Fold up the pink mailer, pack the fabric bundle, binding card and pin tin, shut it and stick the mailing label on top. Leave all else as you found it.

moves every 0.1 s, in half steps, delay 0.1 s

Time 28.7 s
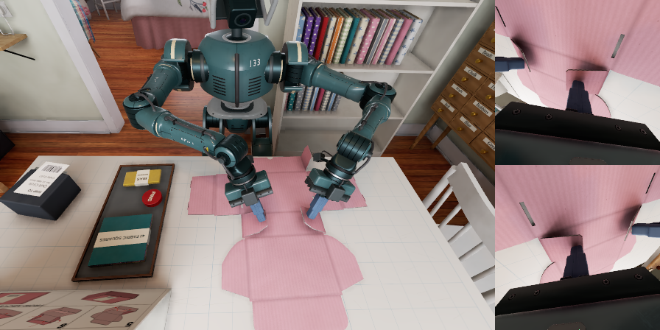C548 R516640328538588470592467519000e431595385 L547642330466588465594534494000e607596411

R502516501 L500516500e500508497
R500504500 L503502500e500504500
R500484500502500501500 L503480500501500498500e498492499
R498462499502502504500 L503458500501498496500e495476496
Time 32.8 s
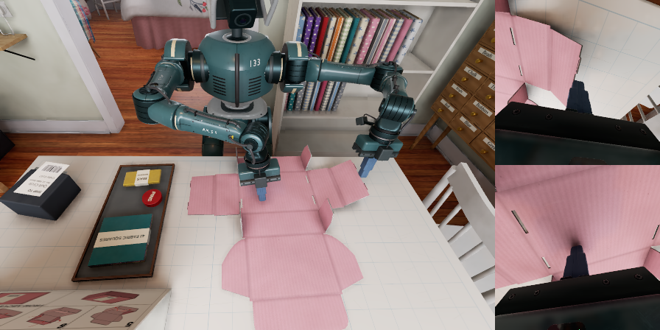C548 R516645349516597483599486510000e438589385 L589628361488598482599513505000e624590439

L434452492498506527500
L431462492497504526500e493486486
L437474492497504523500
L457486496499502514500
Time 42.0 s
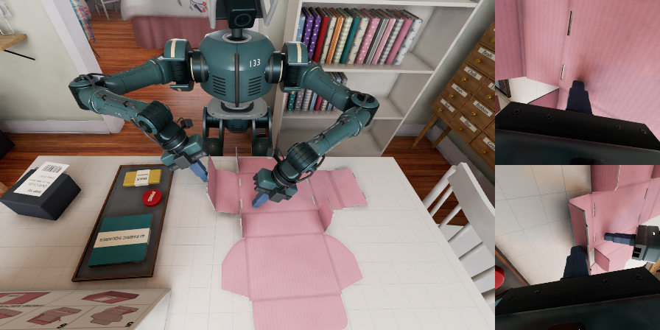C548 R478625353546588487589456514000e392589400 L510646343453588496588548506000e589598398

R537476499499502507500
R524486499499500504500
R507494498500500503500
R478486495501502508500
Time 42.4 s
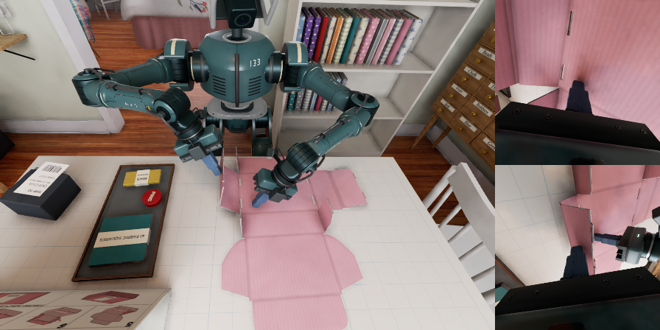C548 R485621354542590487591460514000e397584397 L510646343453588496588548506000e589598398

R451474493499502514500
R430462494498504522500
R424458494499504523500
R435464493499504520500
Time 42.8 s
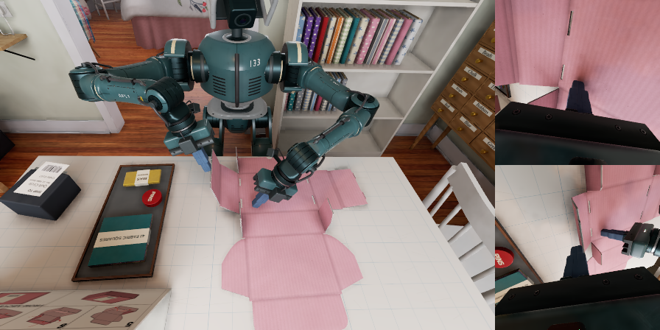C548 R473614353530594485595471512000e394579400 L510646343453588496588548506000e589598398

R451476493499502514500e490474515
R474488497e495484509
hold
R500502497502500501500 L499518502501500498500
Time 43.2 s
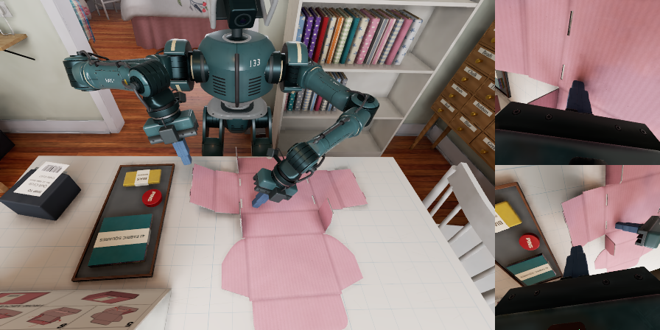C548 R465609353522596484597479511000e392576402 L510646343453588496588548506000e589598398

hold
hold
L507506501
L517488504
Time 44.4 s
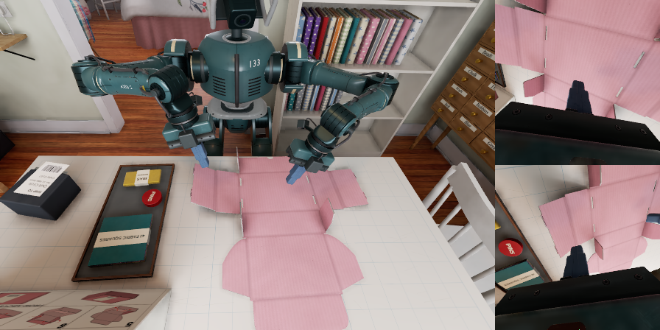C548 R483611351527596488596474510000e407576393 L539627353467594492594534506000e609587414

R626520492507498488500e595510467 L613504520497498482500
R626528492507498488500e595518472 L613508520497500482500
R620540490507500488500e594526477 L613510518495498481500
R614556488507500488500e592538483 L611516516495498481500
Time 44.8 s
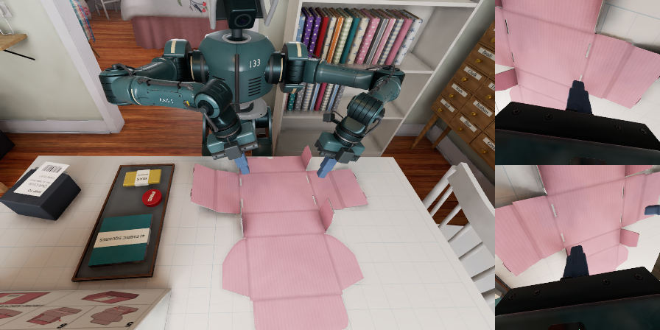C548 R510616349535594495594466509000e428580387 L563628358480597488598521506000e618587427

R611564488507500488500e591544490 L609528515497498482500
R608566488507500488500e596544496 L606538513496498483500
R605566488506498487500 L601546513494498482500
R597570489505498488500 L592550511496498483500
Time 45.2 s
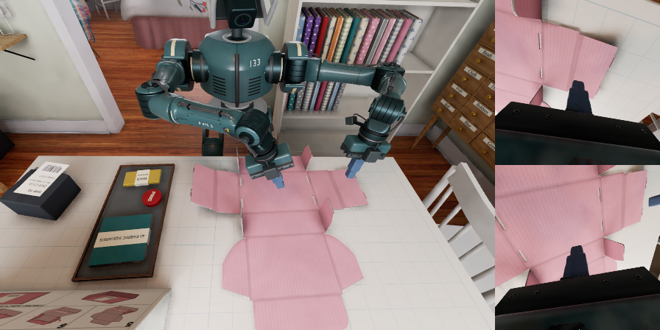C548 R534629347542591501590458507000e449589386 L587634361492599485599509507000e624591438

R569570492504500493500 L569552508497500487500
R538566495 L543550504498500490500
R514552496500500497500 L520540501
R503534497 L504526501
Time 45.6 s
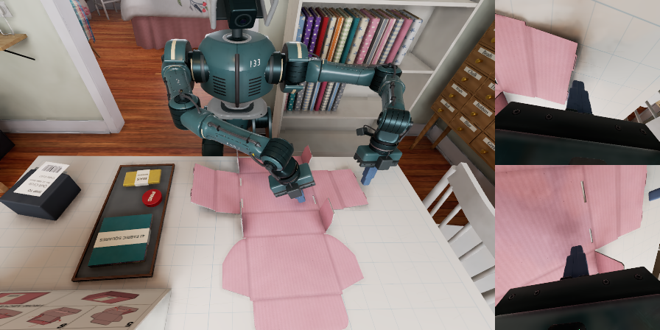C548 R547644346546589503588454506000e461598389 L600645362501598482600500507000e625594443

R498522499 L483514499
L468504495500500503500
L471494494500502510500
L485484496499504520500
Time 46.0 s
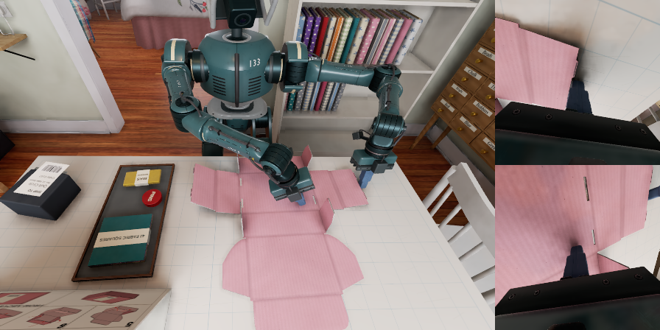C548 R547644346548588503588452507000e460598388 L597647362501598482600501507000e625594442

L484476497499506530500
L480474496499506536500
L475476495497508539500
L471476494497508539500
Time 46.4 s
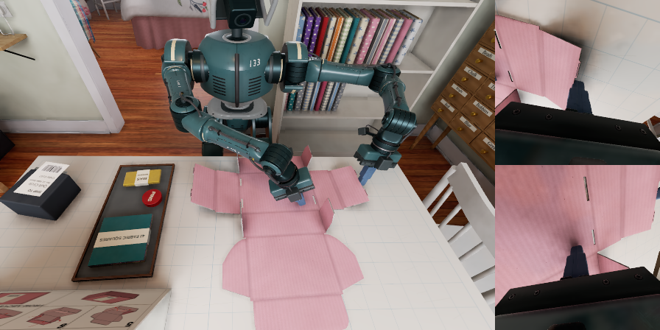C548 R547644346548588503588452507000e460598388 L594641362476595481597525503000e626595445

L465478495498508537500e499496504
L458480494498508534500
L457478493498506524500
L455476494500504513500
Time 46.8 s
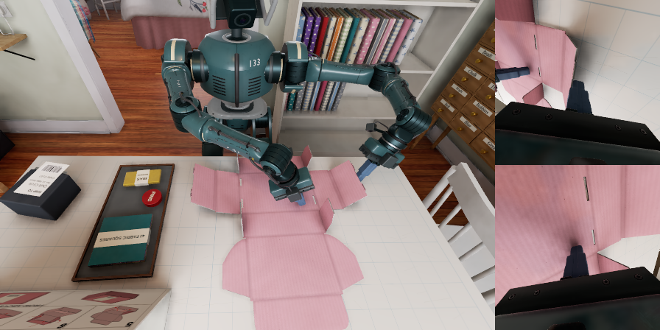C548 R547644346548588503588452507000e460598388 L587636361455587481589546499000e626594445

L455470494500502503500
L455464494501500496500
L454462496501498493500
L457464496499498492500
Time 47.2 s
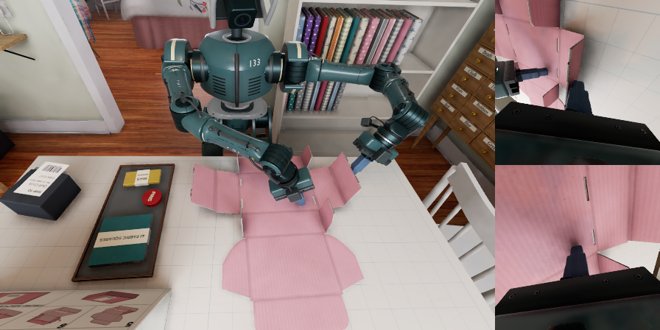C548 R547644346548588503588452507000e460598388 L578629361455587481589546498000e625592441

L463470495500498490500
L470480496502500491500
L483490496501500496500
L497496497
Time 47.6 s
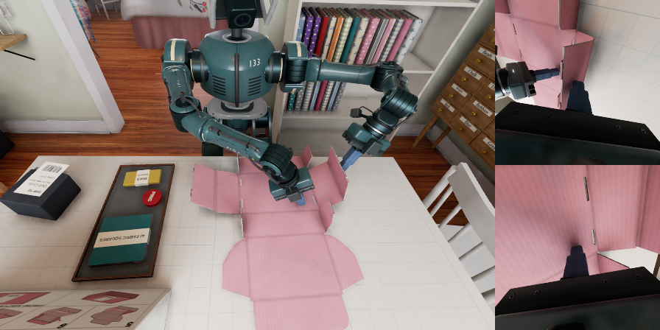C548 R547644346548588503588452507000e460598388 L571623360461590481592540499000e623590437

L521486499501498493500
L547472503501498486500
L564458504501496480500
L574456504502496478500e499478504
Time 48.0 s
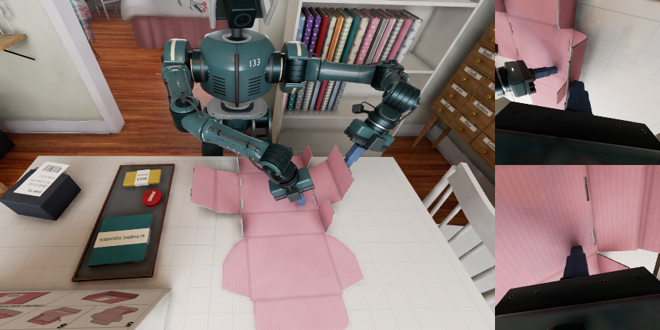C548 R547644346548588503588452507000e460598388 L577619361468593481594533501000e623588438

L561464504502496481500
L544474503501498486540
L515488510502510491540
L488500521502524494540
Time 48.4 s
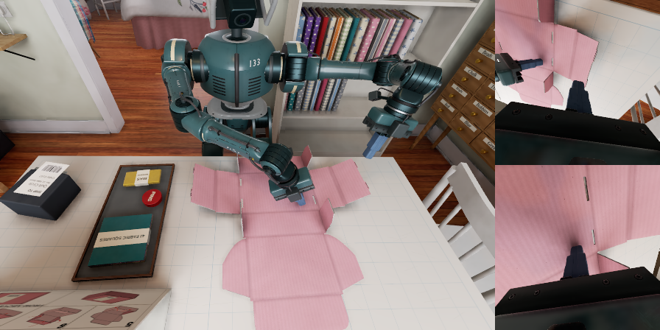C548 R547644346548588503588452507000e460598388 L589611362480596481598521502006e623586438

L466506534504538495540
L456506547505548497540
L452506551507552495540
L454506550507552495540
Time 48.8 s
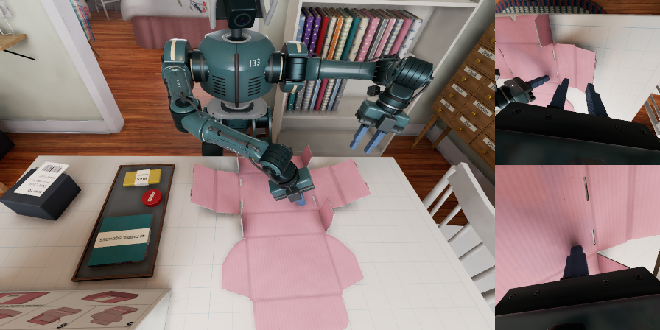C548 R547644346548588503588452507000e460598388 L580612372479597492593518469046e623586439

L454506550507554495540
L454506550505554497540
L454508550505554497536e497490495
L455508548507554495500
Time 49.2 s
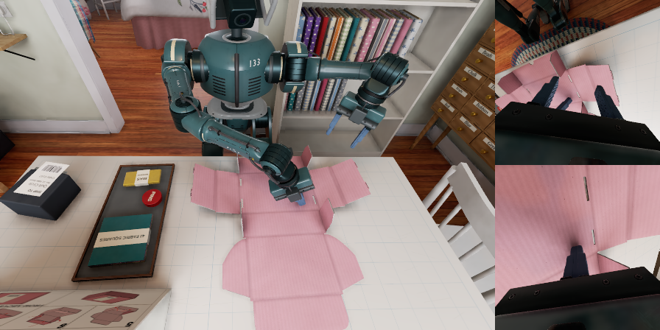C548 R547644346548588503588452507000e460598388 L571613382481598502577517439078e623585438

L457512537507552495500
L460520527507552495500
L464528512505554497500
L467536499505554497500
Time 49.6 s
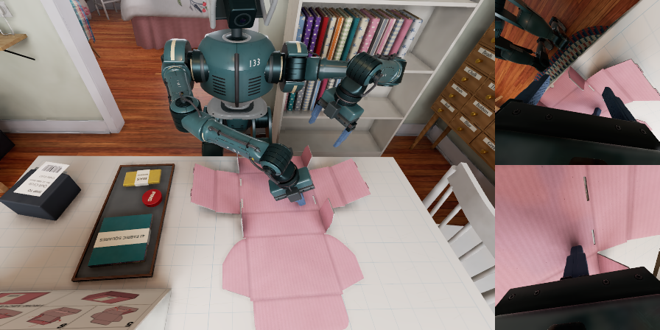C548 R547644346548588503588452507000e460598388 L561616390488598513548517414100e620584431

L470544483507552495500
L474544476505546497500
L481536479504536498500
L491524485501522498500
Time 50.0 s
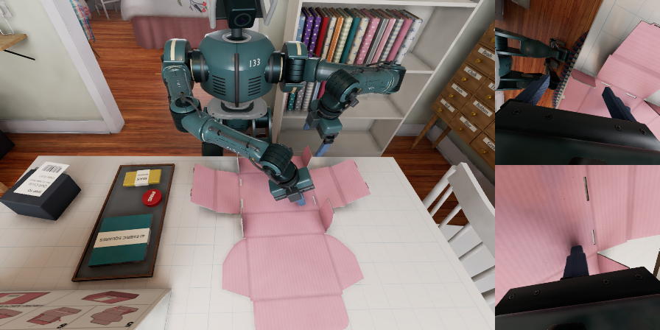C548 R547644346548588503588452507000e460598388 L555624387496598520514520403100e614586422

L496512492501510498500
hold
L501502498500500500500
hold
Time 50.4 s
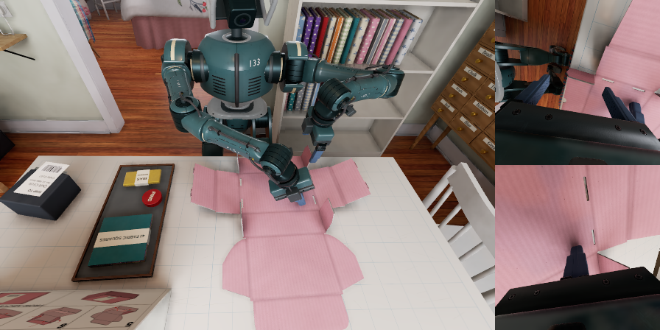C548 R547644346548588503588452507000e460598388 L554626386499598521507521402100e613586420

hold
hold
L501502496
hold
hold
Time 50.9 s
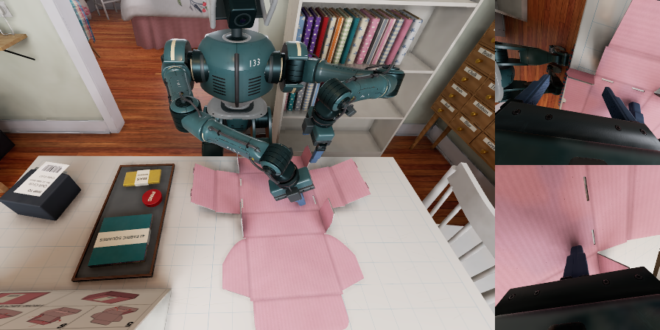C548 R547644346548588503588452507000e460598388 L554626386499598520507521402100e613586420

hold
L501516496e502500501
L502532494e503506503
L502548494e505512504
L502558494
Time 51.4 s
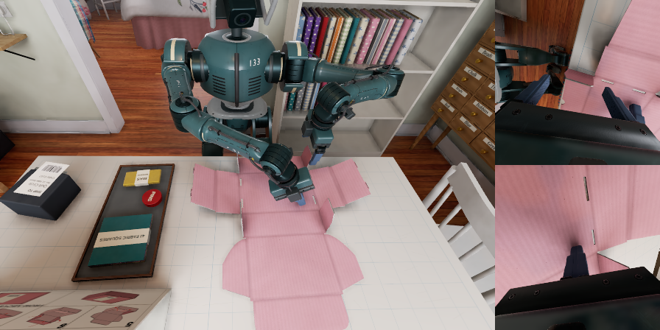C548 R547644346548588503588452507000e460598388 L554631385499598521507521402100e614587420

L502552494
L504538493
L503520484
L502506476
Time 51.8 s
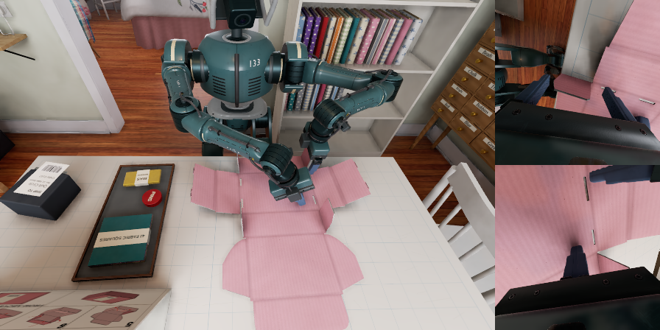C548 R547644346548588503588452507000e460598388 L555640384499598521507521402100e614590420

L502498476
L503494477497500500500
L503490474492500501500
L503486474488498498500
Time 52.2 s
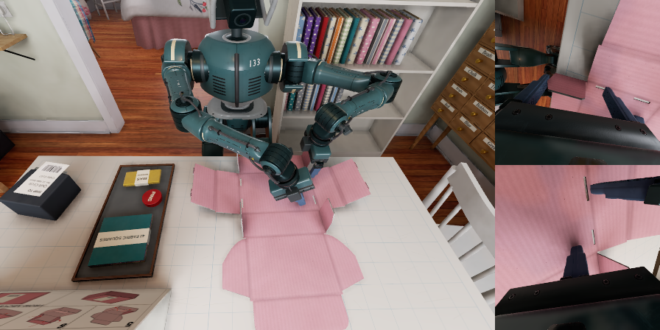C548 R547644345548588502587452507000e460598388 L555639381499598521507521402102e613590418

L503480471487498500500
L504476467486500499500
L504476464484500500500
L502478463484500500493
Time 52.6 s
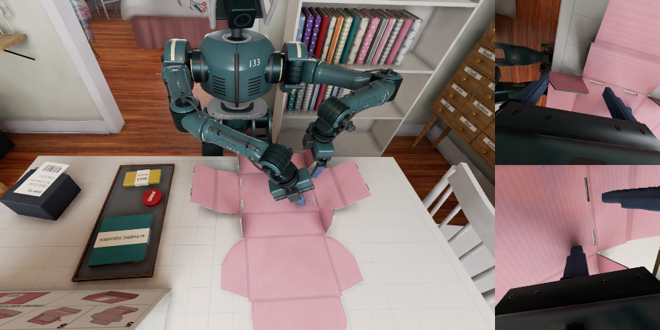C548 R547644345548588502587452506000e460598388 L555634377499599514507514401102e612588418

L503482461484500500500
L503486461484498497487
L504490464484498497500
L504496467487500500485
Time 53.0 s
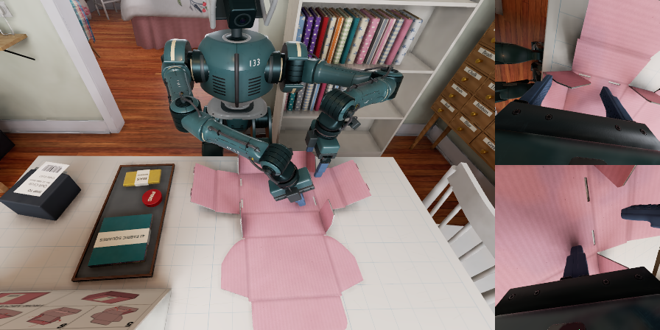C548 R547644345548588502587452506000e460598388 L556629370500600505508505400084e611586417

L504500467490500500500
R497518503503500503540 L504506470494500501495
R486500501 L504510470
R469480500502498504500 L503512468e492496491
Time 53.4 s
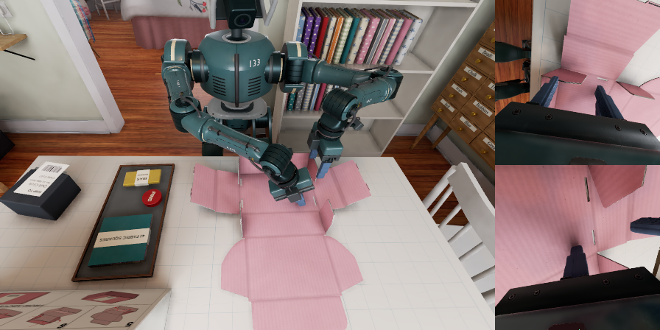C548 R547644345549587502587451506004e459598388 L556628365500600501507501400070e610586415

R452460499496488505500 L501518470
R451436506490478500500e442460489 L500520474
R459438515481462498500 L501518486
R465448520474450500500
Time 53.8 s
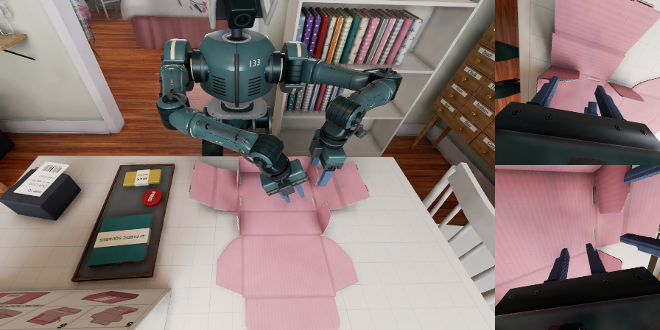C548 R538634346547588503586453519040e448592386 L557630359500600501507501400070e607586413

R471454523472446500500 L501514496
R474458525473446498500
R480466530473444498500
R486474535473444498500
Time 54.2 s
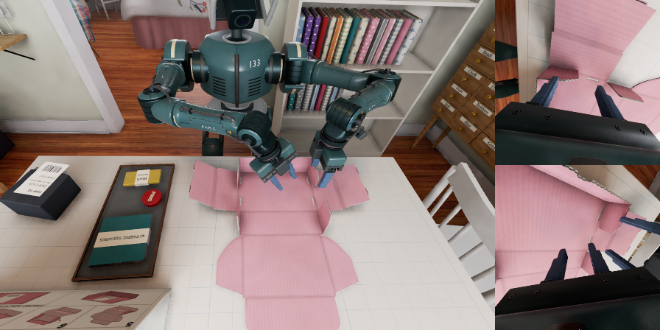C548 R531624352547588503570461560040e439588385 L557630359500600501507501400070e607586413

R491486542473444498500e474492500
R497494547471446497500
R504502552471446497500
R505508556473446498500
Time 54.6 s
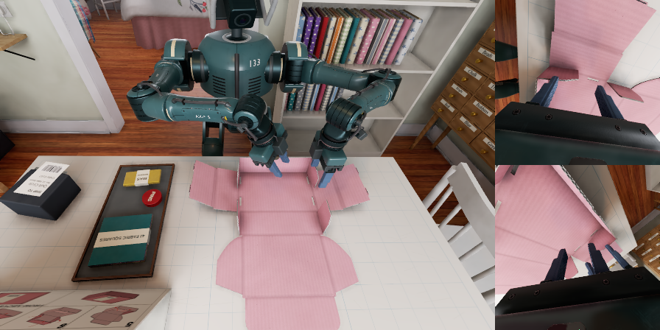C548 R530621364547588503532480592040e434588385 L557630359500600502507502400070e607586413

R507510555473446498500
R508508550476450498500
R505506538483464499500
R504504524487478500500e497496500
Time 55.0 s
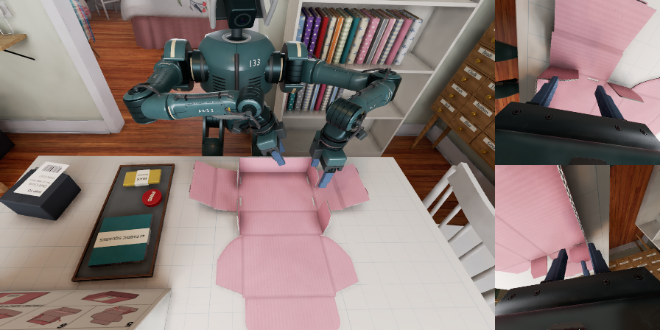C548 R531622374547588503500496600040e433590385 L557630359500600502507502400070e607586413

R502504510494488501500e499490502
R502502501e499494502
Re500502500
hold
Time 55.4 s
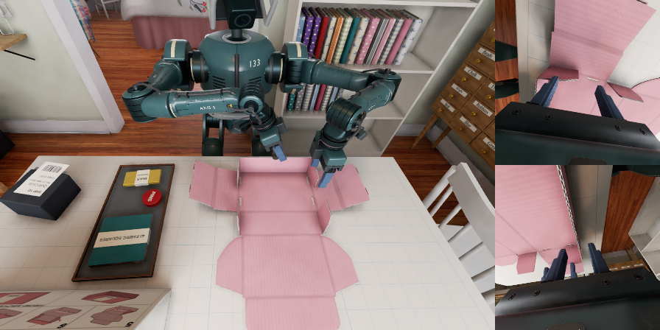C548 R531623376547588503493500600040e433588385 L557630359500600502507502400070e607586413

hold
R500514500500502500500
R500526500500502500480
R502542501500504500500
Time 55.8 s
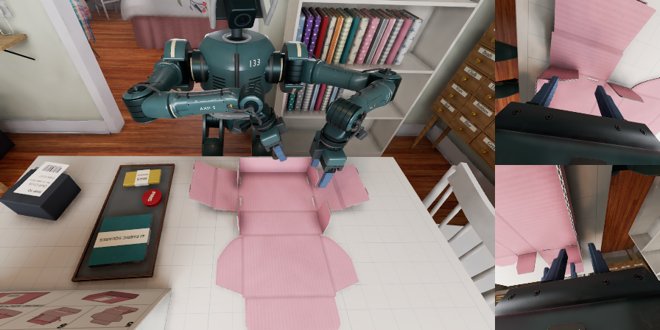C548 R531624376547588503494500600040e432590385 L557630359500600502507502400070e607586413

R502550501500506500500
R502544501500506500500
R501532498500504500480
R501518498
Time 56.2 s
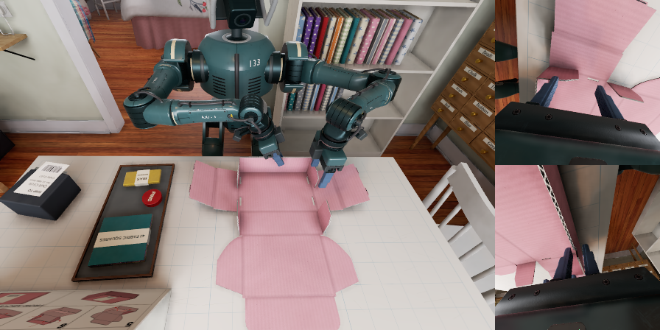C548 R532634376547588501498500600011e431594385 L557630359500600502507502400070e607586413

hold
hold
L501510496496500499530
L499490494496504499500
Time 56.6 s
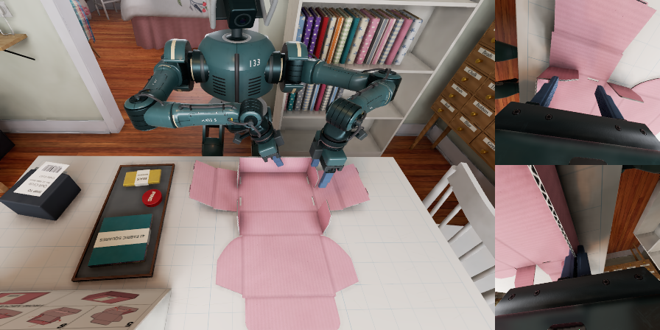C548 R532635376547588501498500600003e431595385 L557630359500600502507502400070e607586413

R500502500 L497472487496508499500
R500510500 L498468452487506500500
R500516500 L499480413480504499500
L501498395476502498500e467494470
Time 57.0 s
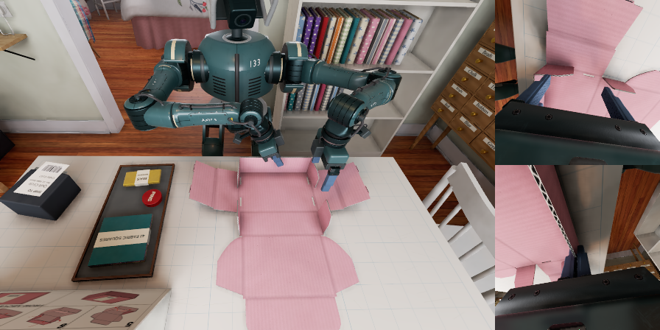C548 R532635376547588500498501600003e431595385 L556625351500600495503495400100e603584409

R500518500 L503508399477500499500e467500470
L502508422482500500500e477502481
L501508449487500500500
L502504473493500499500
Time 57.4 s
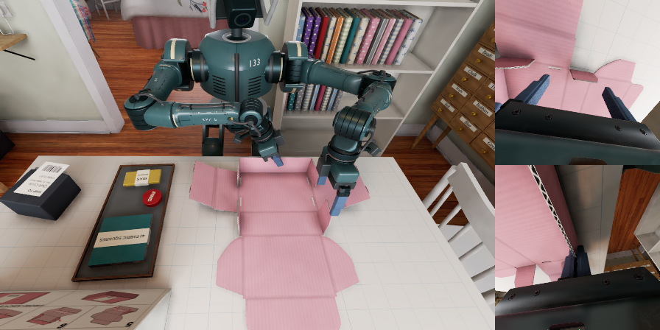C548 R532635376547588500498501600003e431595385 L556626333500598481503481402100e598584404

hold
hold
hold
hold
L501516498
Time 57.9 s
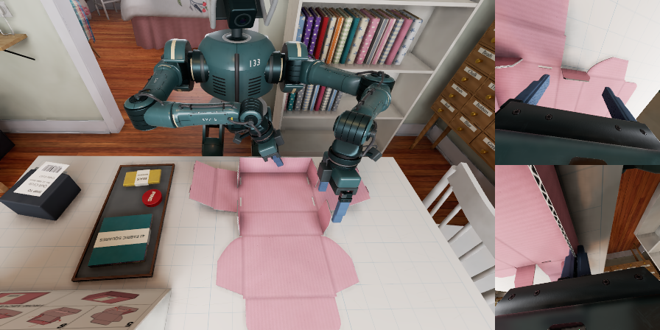C548 R532635376547588500498501600003e431595385 L556626331501598479502479402100e597584404

L501530498
L503548500
L500556500
L500552500
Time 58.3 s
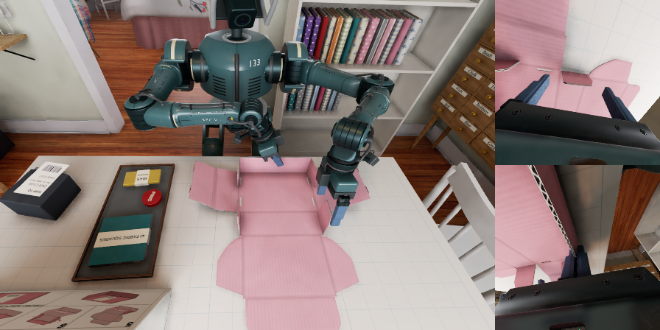C548 R532635376547588500498501600003e431595385 L557634331501598479502479402100e599588404

L502538501
L501520511
L499508520
L499498520
